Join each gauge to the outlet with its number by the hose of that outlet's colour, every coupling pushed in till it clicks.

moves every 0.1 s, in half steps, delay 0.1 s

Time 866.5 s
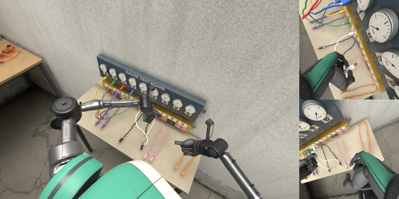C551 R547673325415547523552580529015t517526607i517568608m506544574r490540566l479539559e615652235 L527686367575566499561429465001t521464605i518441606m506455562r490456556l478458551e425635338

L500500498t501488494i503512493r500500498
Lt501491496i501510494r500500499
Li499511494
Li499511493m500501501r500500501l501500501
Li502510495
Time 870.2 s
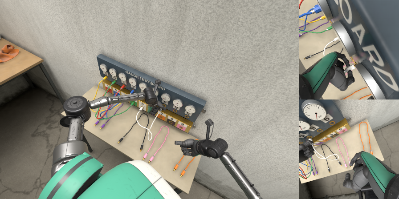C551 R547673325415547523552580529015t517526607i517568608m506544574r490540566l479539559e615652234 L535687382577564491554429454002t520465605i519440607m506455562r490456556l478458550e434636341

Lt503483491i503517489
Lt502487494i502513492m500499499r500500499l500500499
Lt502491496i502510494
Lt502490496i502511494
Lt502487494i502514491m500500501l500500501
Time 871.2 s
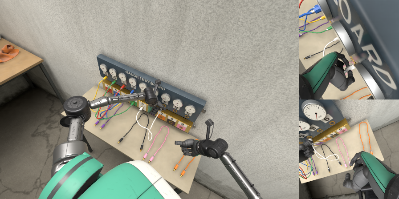C551 R547673325415547523552580529015t517526607i517568608m506544574r490540566l479539559e615652234 L536687382577564491554429454002t519465605i519440606m506455563r490456556l477458551e435636341

L509494513t504474483i505524482
L511494517t505472480i506526479
L513494515t505470479i507527478
L513492517t505471479
L514492521
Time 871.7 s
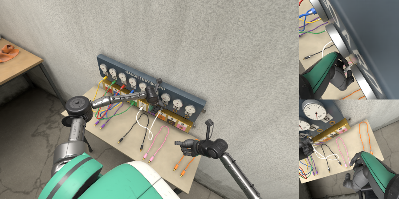C551 R547673325415547523552580529015t517526607i517568608m506544574r490540566l479539559e615652234 L537686383576564491554429454000t519462604i518439606m506455563r490456556l477458551e437636341

L516494525t504473478
L518492525
L516494523
Lt505475481
L509494517502502500500
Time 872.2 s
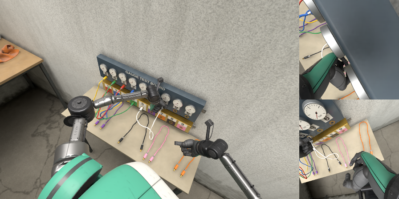C551 R547673325415547523552580529015t517526607i517568608m506544574r490540566l479539559e615652234 L538686384576564492554429455000t517460602i518436606m506455563r490456556l477458551e439636342

hold
hold
hold
hold
hold
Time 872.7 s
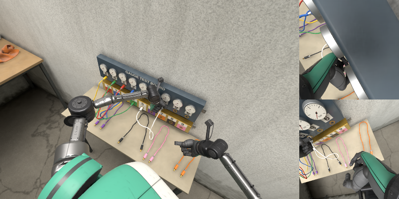C551 R547673325415547523552580529015t517526607i517568608m506544574r490540566l479539559e615652234 L538686384576564492555430455000t516460602i518436606m506455563r490456556l477458551e439636342

R504502504496494494500 L505496514t504483489i505523488
R504502504491488487500 L501498508t501496498i501507498
R502502502488480479500 L496500502t500501500i500501500
R500500498488472471500 L494502497i500499499
R500498494487466463500 Lt500501500i500498499
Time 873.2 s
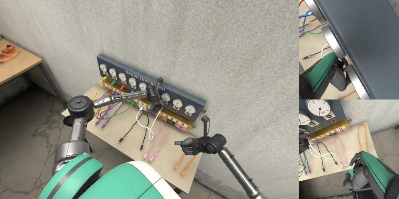C551 R548674324420559508559575531015t517526607i517568608m506544574r490540566l479539559e614649241 L538686384576564492554430454003t516463604i518435607m506455563r490456556l477458551e437636342

R497498490488460457500 L496502496t500501500i500498499
R495498488490456453500 Lt499507501i499496500m500501503r500501502l501501502
R495498488494454452500 L496500496t500511502m500501507r500502506l500501503
R495498488498452452500 L487494487500504500500t501511502i500499501m500502507r500501504l501502505
R497498488500450454500e481448538 L474488474502508502500t501505501i500501501m500500506r500503504l500501503
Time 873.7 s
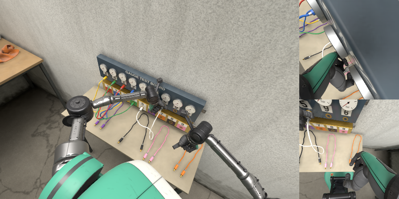C551 R548675320458587475568549554015t517526607i517568608m506544574r490540566l479539559e608640255 L536686382576564490553430453016t517475606i517431607m506457570r490458561l478460555e435636341

R497498486502448456500e484438529 L459482461504516504500m500500505r500501504l501502504
R497498486507448457500e484448523 L448478452504526506500r500501505
R495498486509448459500e485448517 L441476447507538507500r500500502l501501503
R495500488511448459500e487446513 L441478447511548507500r500500502
R497500488511450463500e491456507 L446482452513556509500t500500501r500500501
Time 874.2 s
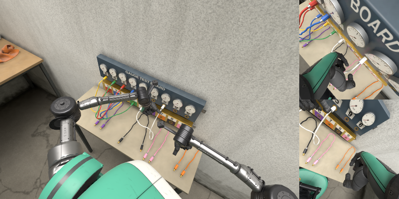C551 R549675317502596471552524582015t517526607i517568608m506544574r490540566l479539559e605626261 L523681371569569476542435436015t517475606i517432608m506457574r490460565l479461559e420634336

R495500490511450467500 L450484458515562509500
R497498492512454473500 L457486465517564507500
R497500490512460477500 L461490471516566505500
R499498492510468481500 L468492475518566503500
R500498494509472483500 L470492478518566501500
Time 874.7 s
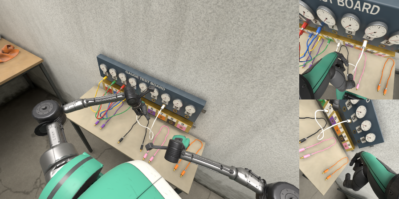C551 R549675315534593488521505598015t517526607i517568608m506544574r490540566l479539559e605621260 L511678361545577454501448415015t517475607i517432608m506457574r490460566l479461559e410632330

R500500496507478487500 L472494480518566499500
R498500498505482492500 L474494482518568497500
L476496482517568493500
L474496482515568491500
R500500500500500500500 L476496482515566489500
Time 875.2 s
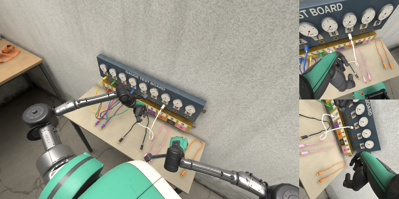C551 R550675315541591496509501600015t517526607i517568608m506544574r490540566l479539559e605620259 L503677355517583447444464425015t517475607i517432608m506457574r490460566l479461559e404633325

L477494484513566489500
L477494484511566487500
L476496482511568485500e496496496
L476496482509568483500
L478496482507566483500
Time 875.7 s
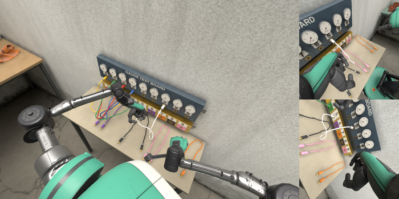C551 R550675315542591496509501600015t517526607i517568608m506544574r490540566l479539559e605620259 L497676352500587451410479462015t517475607i517432608m506457574r490460566l479461559e402632324

L478498482503564484500
L481496484501562484500
L483496485499556484500
L485498487499550486500
L487498489497542488500
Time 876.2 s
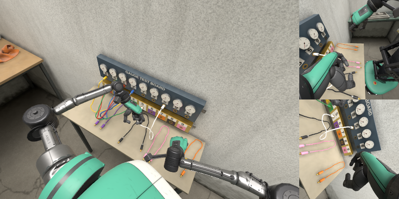C551 R550675315541591496509501600015t517526607i517568608m506544574r490540566l479539559e605620259 L491675348488589455401495516015t517475607i517432608m506457574r490460566l479461559e406634326

R500498498 L491498491497534490500
L494498495498526494500
L496498496498520496500
L498498498498512498500
R500500500
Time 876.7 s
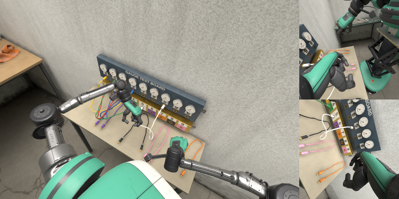C551 R550675315541591496509501600015t517526607i517568608m506544574r490540566l479539559e605620259 L489675347484588456406500534015t517475607i517432608m506457574r490460566l479461559e409636329

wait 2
B500501500
B500506500
B500513500
B500520500
B500527500
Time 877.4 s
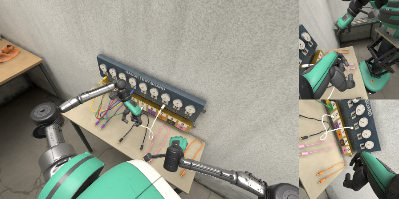C551 R547675316541591496509501600015t517526607i517568608m506544574r490540566l479539559e602620261 L487675348484588456406500534015t517475607i517432608m506457574r490460566l479461559e405636331

B500534500
B500540500
B500544500
B500548500
B500552500
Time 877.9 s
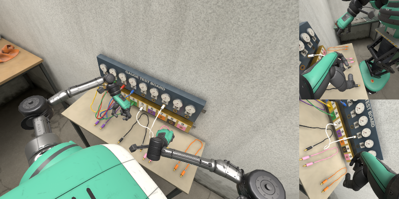C551 R530675326541591496509501600015t517526607i517568608m506544574r490540566l479539559e584620272 L470675358484588456406500534015t517475607i517432608m506457574r490460566l479461559e387636342

B500555500
B500558501
B500559501
B500560500
B500559500
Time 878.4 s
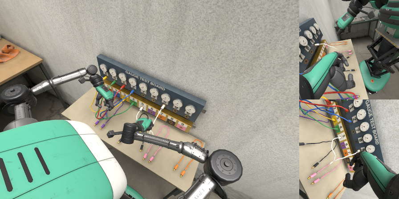C551 R504675341541591496509501600015t517526607i517568608m506544574r490540566l479539559e558620287 L444675373484588456406500534015t517475607i517432608m506457574r490460566l479461559e361636356

B500558500
B500555500
B500552500
B500549500
B500545500
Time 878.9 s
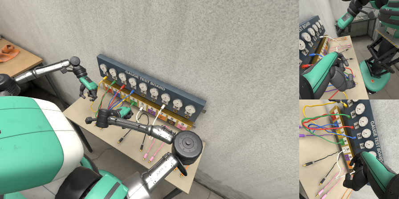C551 R479675355542591496509501600015t517526607i517568608m506544574r490540566l479539559e534620301 L419675387484588456406500534015t517475607i517432608m506457574r490460566l479461559e337636370

B500539500
B500533501
B500527501
B500521500
B500513500
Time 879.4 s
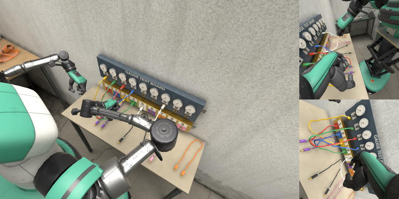C551 R464675365542591496508501600015t517526607i517568608m506544574r490540566l479539559e519620309 L403675396484588455406500534015t517475607i517432608m506457574r490460566l479461559e323636378

B500506500
hold
hold
hold
hold
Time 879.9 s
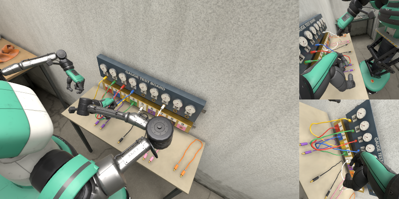C551 R462675365541591496508501600015t517526607i517568608m506544574r490540566l479539559e518620310 L402675397484588456406500534015t517475607i517432608m506457574r490460566l479461559e322636379

hold
R488504503500490500500 L498516500
R478510504500480500500 L498536496
R466520507500470500500 L498556494500498500500
R459528509500460502500 L496570494
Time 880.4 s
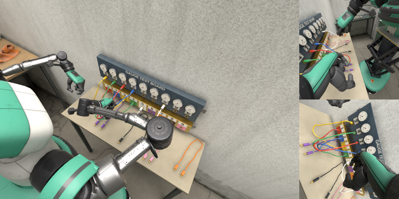C551 R458677367542591501496501600015t517526607i517568608m506544574r490540566l479539559e518621311 L401681396484588455406500533015t517475607i517432608m506457574r490460566l479461559e321637379

R452540508500450502500 L494584495
R452552504500444502500 L496592494500498500500
R458566499500440504500e513530485 L495588492
R468576497500438504500e520530476 L495580492502498500500
R477586492500438504500e520536472 L496568494
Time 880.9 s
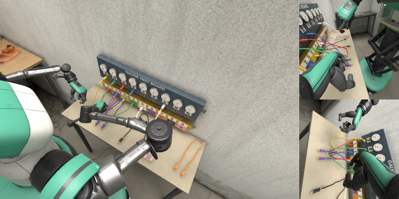C551 R447691369536591520450501586015t517526607i517568608m506544574r490540566l479539559e520627308 L400703395485588455405500532015t517475607i517432608m506457574r490460566l479461559e322642378

R485596487500440502500e524538470 L498558496
R493600489500446502500e516538475 L498544498
R497600490500452502500e512534481 L498534498500498500500
R498594496498458504500 L500518498
R496586500498466502500 L500506498
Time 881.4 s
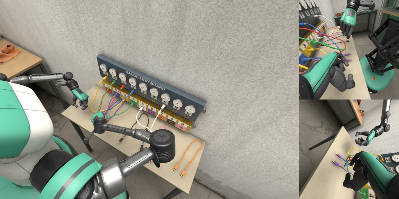C551 R444714367524592532418501558015t517526607i517568608m506544574r490540566l479539559e523637304 L400714395486588455405500531015t517475607i517432608m506457574r490460566l479461559e323646378

R493570511500474502500
R491560517500482502500
R490542521500488500500
R488528521500494500500
R491514513
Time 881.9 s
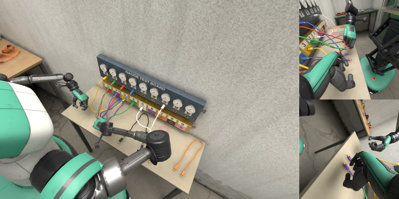C551 R442729371517592535409501542015t517526607i517568608m506544574r490540566l479539559e518642309 L400714395486588455405500530015t517475607i517432608m506457574r490460566l479461559e323646378

hold
hold
hold
hold
R495506516
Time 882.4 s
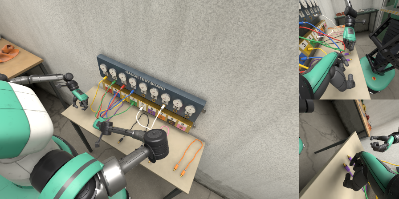C551 R441731372516592535409500542015t517526607i517568608m506544574r490540566l479539559e518643310 L400714394486588455405500530015t517475607i517432608m506457574r490460566l479461559e323646378

R491514531500498500500
R489522539
R491524539
R494528531
R498526520l500500501
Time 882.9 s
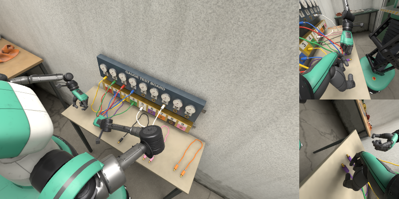C551 R439735380516592536409500541015t517526607i517568608m506544574r490540566l479539559e512645316 L400714395486588455405500530015t517475607i517432608m506457574r490460566l479461559e323646378

R499522510
R500516506
R500510502
hold
hold
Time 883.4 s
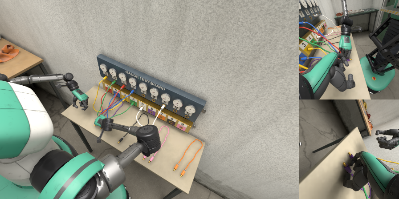C551 R439740382516592536409500541015t517526607i517568608m506544574r490540566l479539560e510647316 L400714394486588455405500530015t517475607i517432608m506457574r490460566l479461559e323646378

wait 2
Rl500500499
Re507522485
Re512544471
R500500500e513554463
R500498500l501501500e509556461
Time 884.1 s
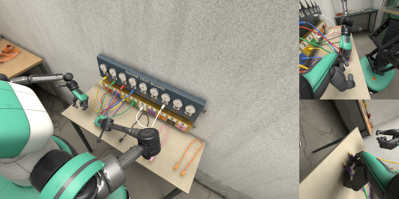C551 R439740382516592536409500541015t517526607i517568608m506544574r490540566l479539559e512654312 L400714394486588455405500530015t517475607i517432608m506457574r490460566l479461559e323646378

Re503558460
Re499560458
R500498502e492562456
Re486564455
R500498502502500500500l500499501e482564455
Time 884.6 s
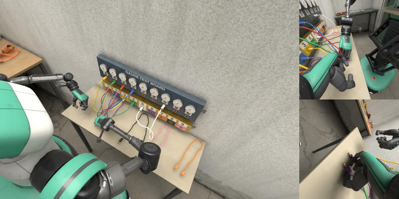C551 R439739382516592535409500541015t517526607i517568608m506544574r490540566l479540559e511670301 L400714394486588455405500530015t517475607i517432608m506457574r490460566l479461559e323646378

Re476562456
Rt501504500i501496500e475554460
R500500500t501509500i501495500
Rt501509500i501495500
Rt500501500i500495500l500500499
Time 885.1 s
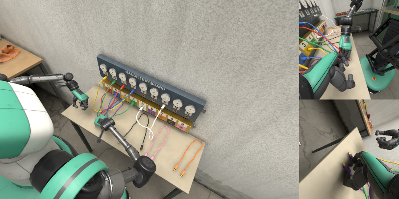C551 R439740382516592536409500540007t517532607i518564608m506544574r490540566l479539560e507680294 L400714394486588455405500530015t517475607i517432608m506457574r490460566l479461559e323646378

Rt500499500i500495500
Rt500497499i500498499
Rt500502498i501495498m500500498r500500498l500500498
Rt500503498m500500497r500500497l501500497
Rm500500497
